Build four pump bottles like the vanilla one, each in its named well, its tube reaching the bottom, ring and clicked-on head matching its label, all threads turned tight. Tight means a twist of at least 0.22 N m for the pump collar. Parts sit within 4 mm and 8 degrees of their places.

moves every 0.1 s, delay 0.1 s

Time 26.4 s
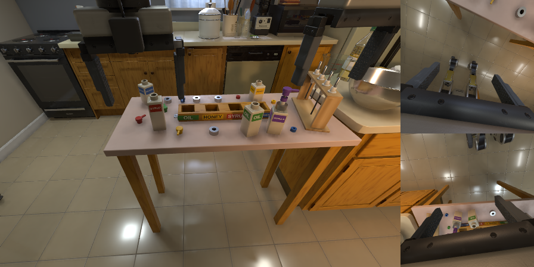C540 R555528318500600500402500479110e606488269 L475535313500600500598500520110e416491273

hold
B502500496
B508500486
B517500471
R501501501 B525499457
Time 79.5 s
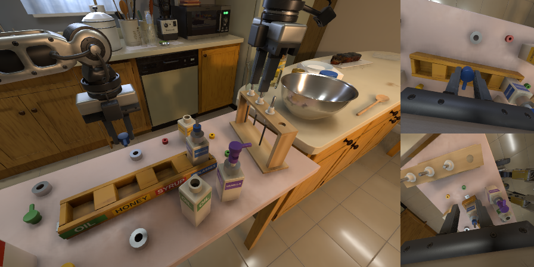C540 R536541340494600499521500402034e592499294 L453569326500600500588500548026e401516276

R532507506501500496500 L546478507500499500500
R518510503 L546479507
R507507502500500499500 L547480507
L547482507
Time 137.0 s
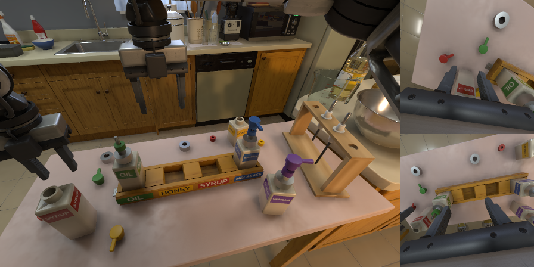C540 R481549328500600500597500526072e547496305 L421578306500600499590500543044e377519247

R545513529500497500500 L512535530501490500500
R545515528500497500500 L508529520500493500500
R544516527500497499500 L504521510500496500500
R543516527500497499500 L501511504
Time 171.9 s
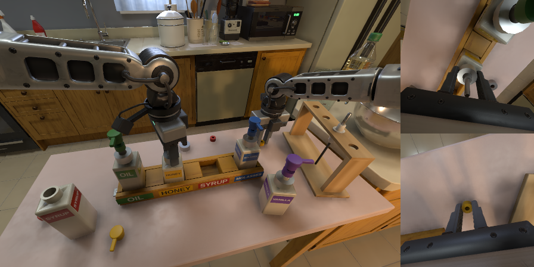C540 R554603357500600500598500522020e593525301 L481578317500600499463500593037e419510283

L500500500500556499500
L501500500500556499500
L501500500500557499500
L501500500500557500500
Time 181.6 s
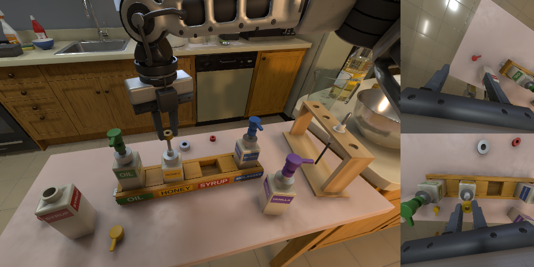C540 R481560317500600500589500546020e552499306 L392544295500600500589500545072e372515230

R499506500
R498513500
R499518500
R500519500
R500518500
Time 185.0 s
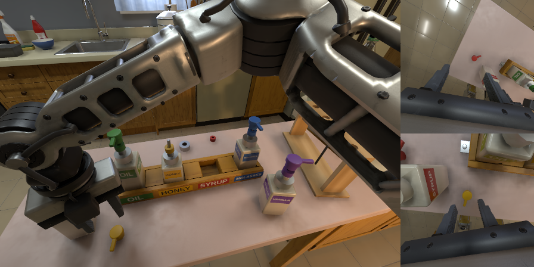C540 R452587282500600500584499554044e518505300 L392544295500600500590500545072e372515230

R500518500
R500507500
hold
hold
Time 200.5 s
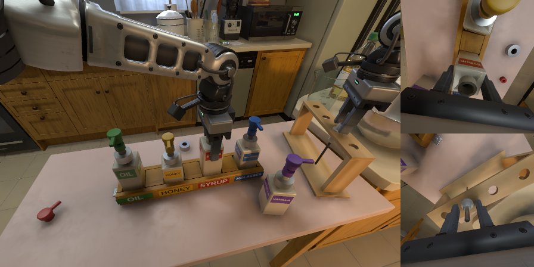C540 R589565331500600500534500594033e621525268 L506578323499600500479500598052e448502285

R500498500
hold
hold
R500500500500500500496
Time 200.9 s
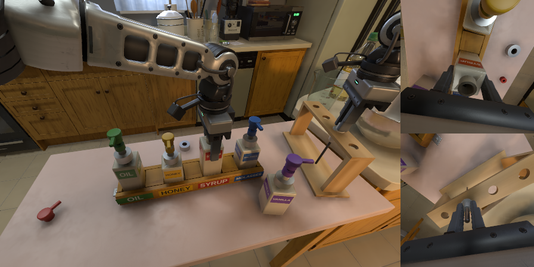C540 R589565331500600500534500594015e621525268 L506578323500600500479500598052e448502285

hold
hold
hold
L500500500
R500500499
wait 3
L500501500500500500518
hold
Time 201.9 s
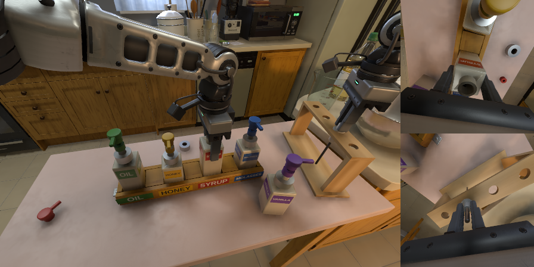C540 R589565331500600500534500594015e621525268 L506578323500600500479500598052e448502285

hold
hold
R500495500 L500495500
R500486500 L500485500
R500473500e498491502 L500471500
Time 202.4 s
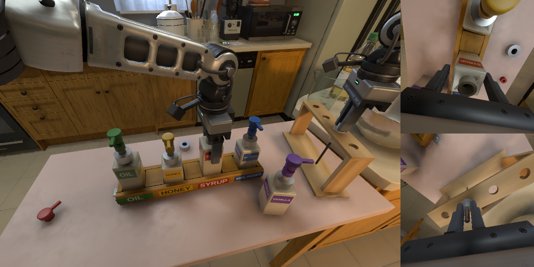C540 R589564330500600500534500594015e621525268 L506577323500600500479500598070e448502285

R500460500e496485505 L500458500
R499455500 L497454499500499500500
R500459500 L493460497500498500500
R500463500e493483507 L490466497500498500474
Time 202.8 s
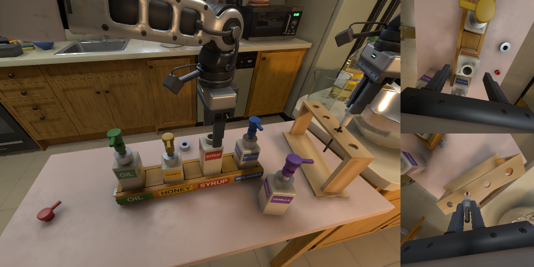C540 R589549331500600500534500594015e619520270 L506562323500600500478500598070e447495282

R499462501500499500500e492472502 L480471494500495500500
R499460500e491463498 L465474490500491500500e469479485
R492463499500499500500e489465498 L454479486499489500500e459478481
R480470497500497500500e488473502 L449485484499488500500
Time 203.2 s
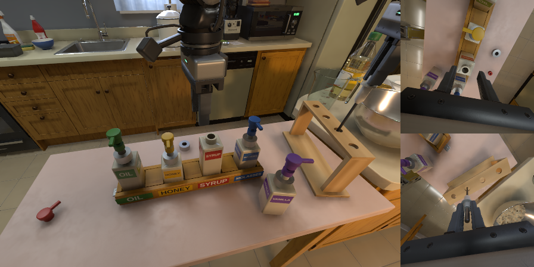C540 R589532331500600500534500594015e615509272 L496548320500600501471499596044e439487277

R467478497500494499500e486478506 L448492484499487500500
R457482496500492500500e484480509 L447496484500486500500
R450485496500491500500e482481511 L447499484500486500500
R448487495500491500500e479480512 L448501483500487500500
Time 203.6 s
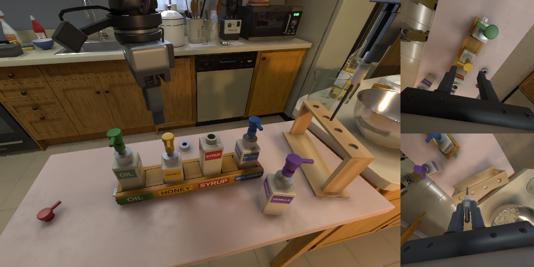C540 R576522329500600500526500597015e610498274 L474544313500600500453500588044e419482267

R448490495500491500500e477480512 L448504484499487501500
R448491495500491501500e476482512 L447507484499487501500
R448493495500490501500e474483512 L448509484500487501500
R448495495500490501500e472484513 L448510484500487500500
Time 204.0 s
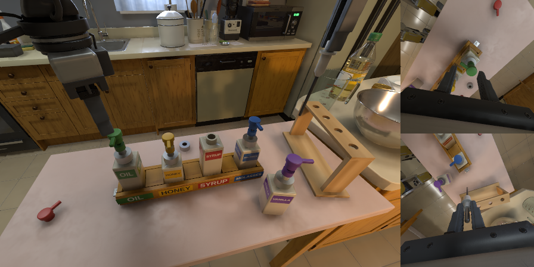C540 R554517327501600500513500599015e600490279 L452545307500600500436500577044e402483255

R448497495500491500500e470486513 L449512484499487500500e464521472
R448499496500491500500e468487513 L450515484499488500500e463530474
R448503496500490501500e467489513 L451520485500488501500e465536474
R448506495500490501500e466492512 L452522485500488501500e470535473
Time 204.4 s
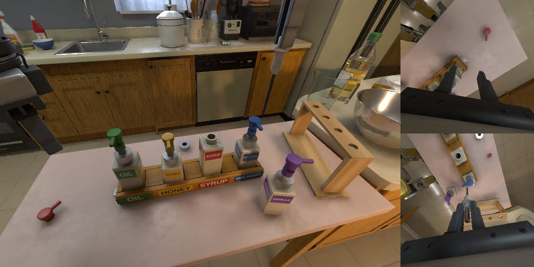C540 R531515325501600500498500600015e586483285 L430551300501600500423501564044e386491242

R451512495500491500500e468496512 L456528486500489501500e475537474
R456519496500493500500e472499512 L460534488500490500500e480536477
R469522497500495501500 L470541491500492500500e485534483
R485521498500497501500 L483548495
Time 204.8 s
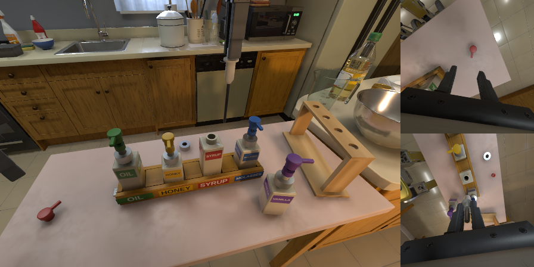C540 R510520323501600500485500599015e572481291 L410563294501600500413500550044e374507231

R496515500 L494551498500499501500e495523501
L499551499e497520505
R500501500 L500543500
L500531500
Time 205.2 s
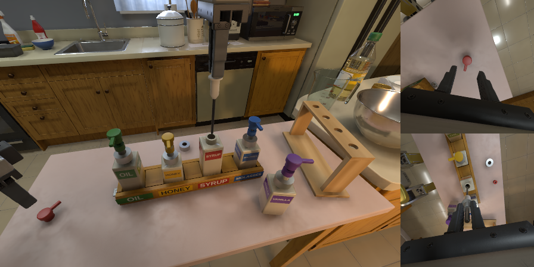C540 R506527323500600500483500598015e571482293 L406584292500600500412500547044e371518230

L500518500
L500507500
hold
hold
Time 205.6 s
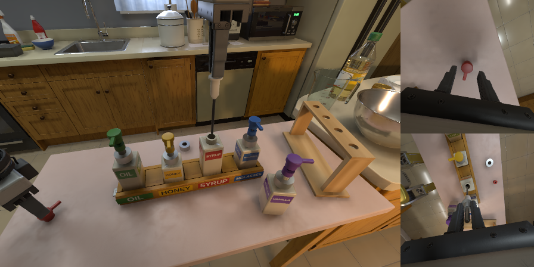C540 R506527323500600500483500598015e571482293 L406593292500600500412500547044e371520231

hold
R500501501
R499508501
R499518501
R500530501
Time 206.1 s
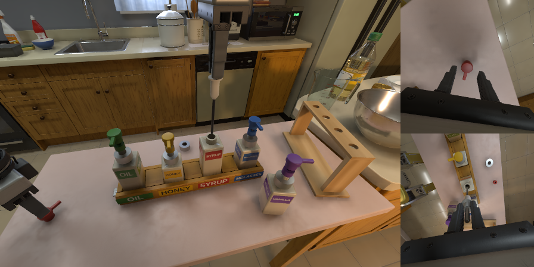C540 R506528323500600500483500598015e571483293 L406593292500600500412500547044e371520231

R500539501
R500543500e504511508
R500541500e503510507
R500534499
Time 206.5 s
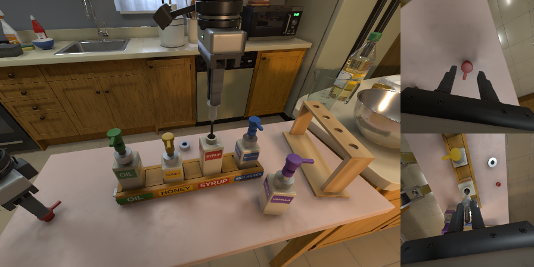C540 R506544323500600500483500599015e573488296 L406593292500600500412500547044e371520231

R500528500
R500524500
R500522500
R500519500
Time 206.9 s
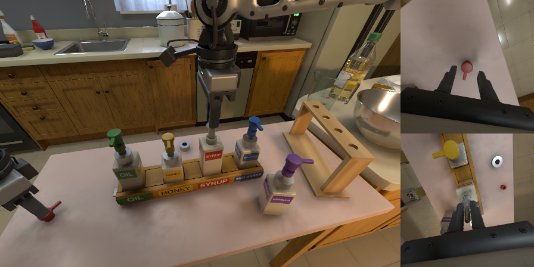C540 R506557323500600500483500599015e573492299 L406593292500600500412500547044e371520231

R500516500
R500510500
hold
hold
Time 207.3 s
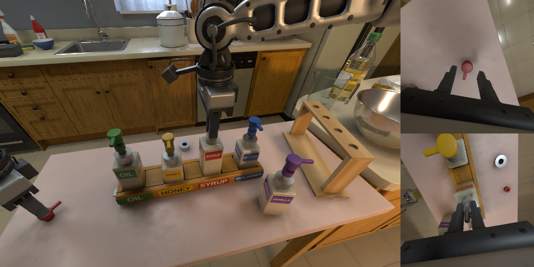C540 R506564323500600500483500599015e573495301 L406593292500600500412500547044e371520231

hold
R500499500500500500515
hold
hold
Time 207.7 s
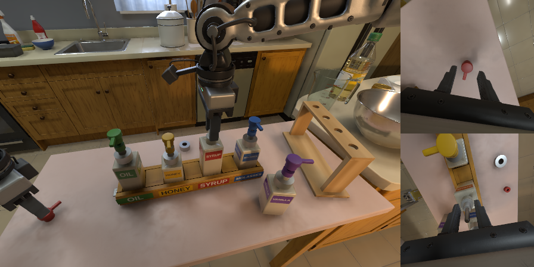C540 R506563323500600500483500599030e573495301 L406593292500600500412500547044e371520231

hold
R500495500
R500486500
R500473500500499500500
R499461501e499485490
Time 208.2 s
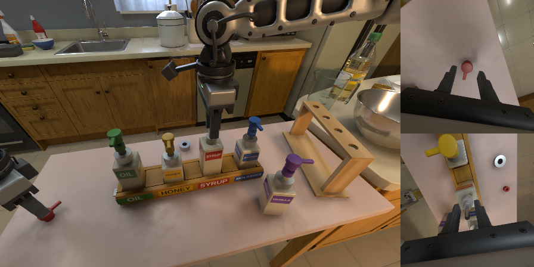C540 R506561323500600500483500599030e573494300 L406593292500600500412500547044e371520231

R496462506500495500500e493486493
R490473513500487500500 L500500500
R484490523500476500524
R477506532500467500500
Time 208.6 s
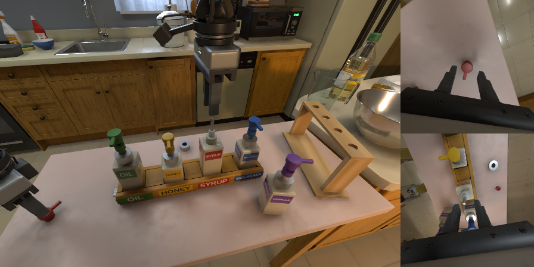C540 R504546326500600500473500596030e570489298 L406593292500600500412500547044e371520231

R473519538500461500500
R472529539500459500500
R474537537501462500500
R477544533501466500500
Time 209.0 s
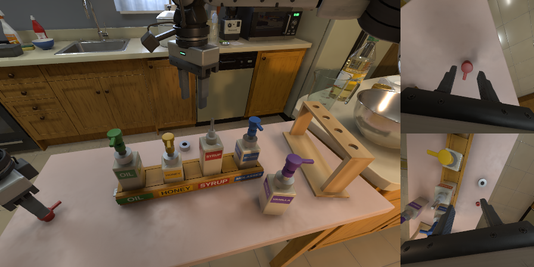C540 R493552341500600499428501569054e556499306 L406593292500600500412500547044e371520231

R482549525501473500500e472530509
R489554516501483500500e483527506
R495556508501492501500
R499555503
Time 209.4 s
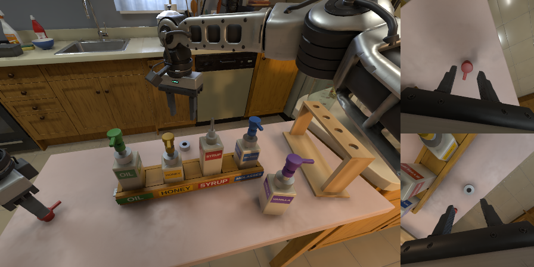C540 R486573352500600499407501536054e544512310 L406593292500600500412500547044e371520231

R500547500
R500533500
R500519500
R500508500
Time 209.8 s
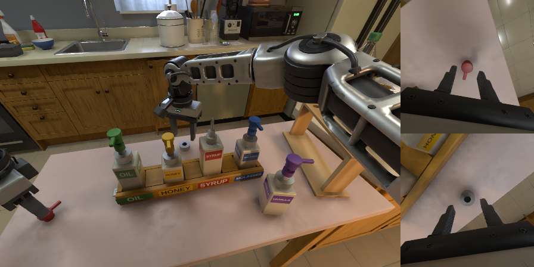C540 R485592352500600500406500534054e543522312 L406593292500600500412500547044e371520231

hold
hold
hold
R500508500
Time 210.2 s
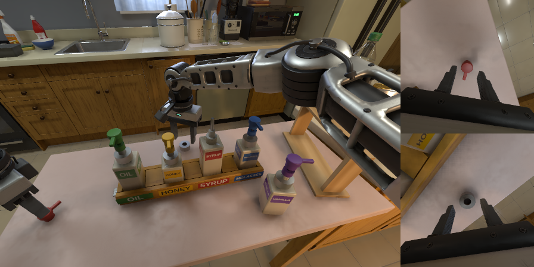C540 R485595352500600500406500534054e543523312 L406593292500600500412500547044e371520231

R500516500
R500520500
R500517501
R500512500
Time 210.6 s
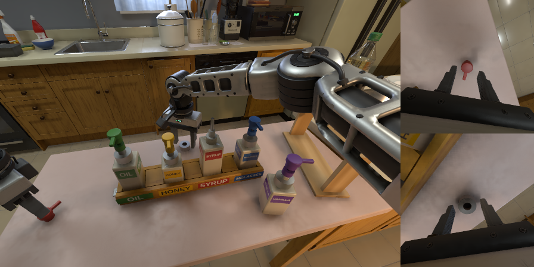C540 R485601352500600500406500534054e543526313 L406593292500600500412500547044e371520231

R500506500500500500478
R500501500
hold
R499498500
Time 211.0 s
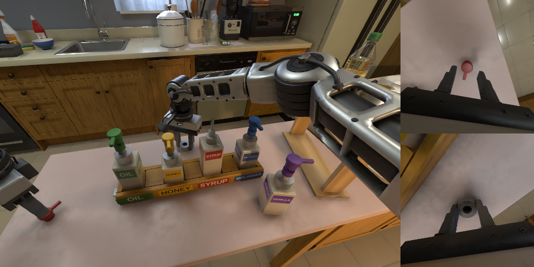C540 R485603352500600500406500534037e542528313 L406593292500600500412500547044e371520231

hold
R500499500500500500491
hold
R500499500
R500491500
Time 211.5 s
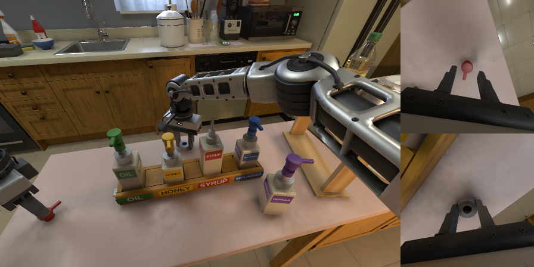C540 R485603352500600500406500534037e542528313 L406593292500600500412500547044e371520231

R500479500
R500464500
R500452500
R502446497500497499500
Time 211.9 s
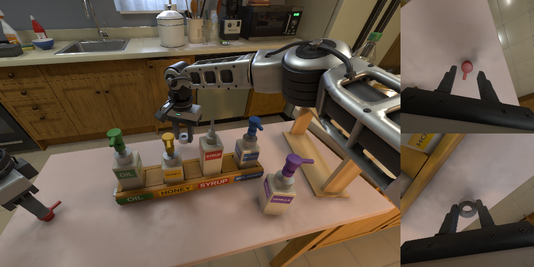C540 R485591352500600500406500534037e543523312 L406593292500600500412500547044e371520231

R505445493500493499500
R510447486500485500500e518469494
R516451478499477500500e527469492
R521455471499471500500
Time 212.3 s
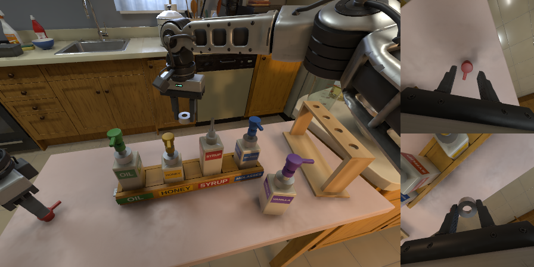C540 R488568348500600501402500518037e548511310 L406593292500600500412500547044e371520231

R523459467500467500500
R525463465500464500500
R526467464499463499500
R523477467499466499500
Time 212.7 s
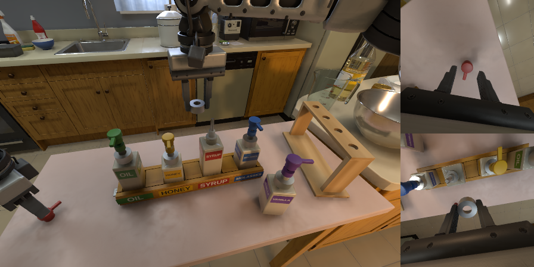C540 R498551334500600501405500469037e563501306 L406593292500600500412500547044e371520231

R519487472499471499500
R513499482499481500500e516500495
R507507490499490500500
R502508496499496500500
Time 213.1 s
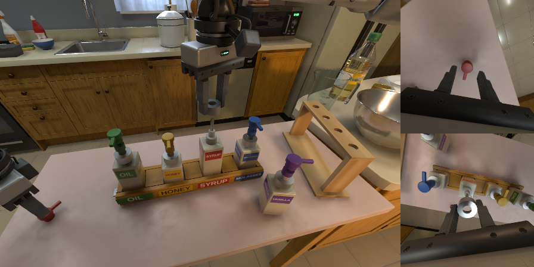C540 R505547324500600500422500437037e574499303 L406593292500600500412500547044e371520231

hold
R500500500500500500500
hold
R500501500
R500509501
R500518501
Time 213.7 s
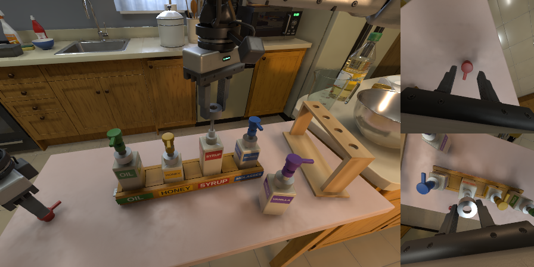C540 R506548323500600500424500436037e575500303 L406593292500600500412500547044e371520231

R500525501
R500528500
R500524500
R500519500
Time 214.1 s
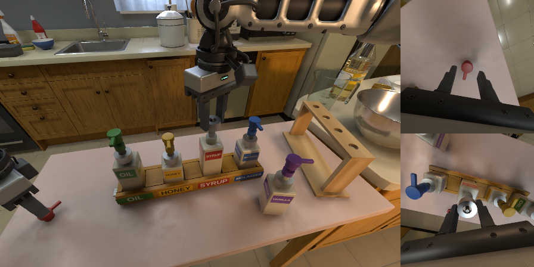C540 R506558323500600500423500436037e575504305 L406593292500600500412500547044e371520231

R500516500e500503501
R500514499
R500507500
R500502500
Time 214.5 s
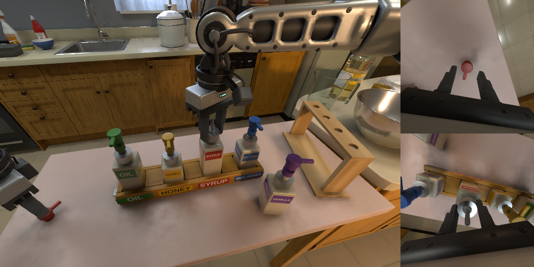C540 R506565323500600500423500436037e575506305 L406593292500600500412500547044e371520231

hold
hold
R500501500500523500500
R500502500500546500500
R500502500500555500500
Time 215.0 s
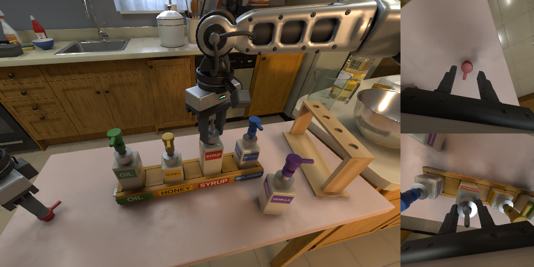C540 R506566323500600500416500446037e576506305 L406593292500600500412500547044e371520231

R500502500500556500500e498490497
R500502500500556500500
R500502500500556500500
R500502500500556500500e497490496
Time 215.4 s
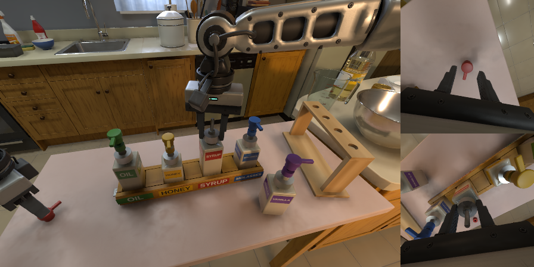C540 R506566323500600500403500524037e575503304 L406593292500600500412500547044e371520231

R500502500500556500500
R500502500500556500500
R500502500500556500500
R500502500500556500500e495487495
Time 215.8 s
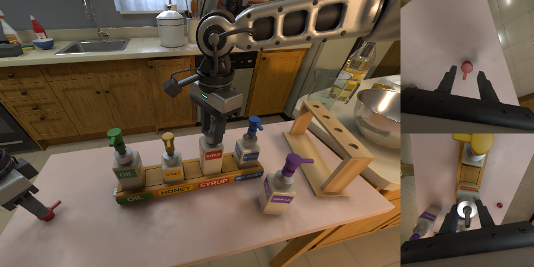C540 R506566323500600500451500587037e574499303 L406593292500600500412500547044e371520231

R500502500500557500500
R500502500500557500500
R500502500500556500500
R500502500500556500500e493487494
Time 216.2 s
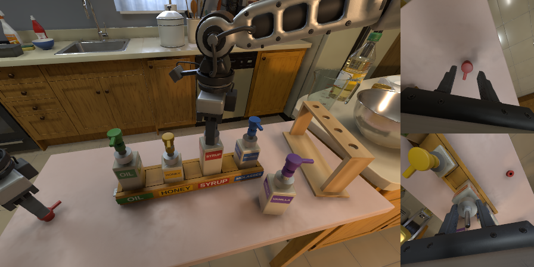C540 R506566323500600500531500595037e572494301 L406593292500600500412500547044e371520231

R500502500500556500500
R500502500500556500500
R500502500500556500500
R500502500500556500500e496494497
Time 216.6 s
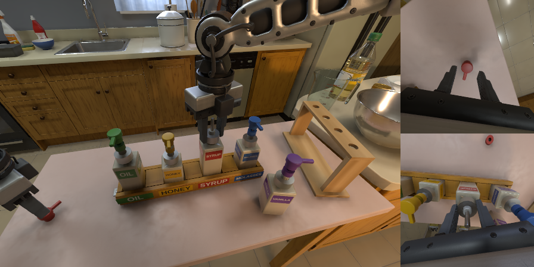C540 R506566323500600500591500542037e570489298 L406593292500600500412500547044e371520231

R500502501500556500500e499499500
R500502501500556500500e499500500
R500502500500556500500e500501501
R500502500500556500500e500500500
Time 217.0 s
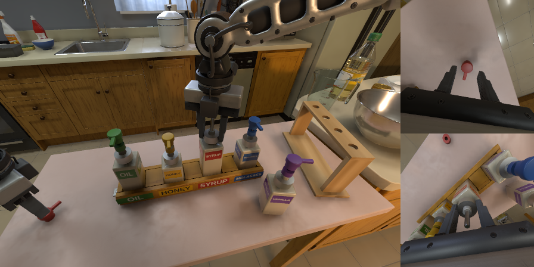C540 R506566323500600500592500462037e568487297 L406593292500600500412500547044e371520231

R500502500500556500500e500501500
R500502500500556500500
R500502500500552500500
R500501500500533500500
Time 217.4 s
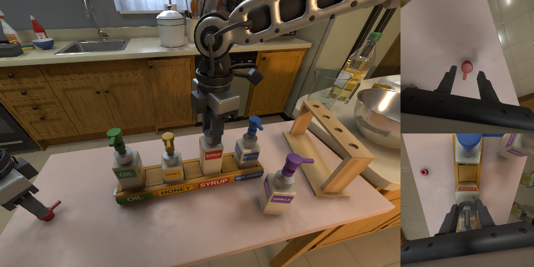C540 R506566323500600500535500406037e568486297 L406593292500600500412500547044e371520231

R500501500500509500511
R500501500500479500500
R500501500500456500500
R500501500500445500500
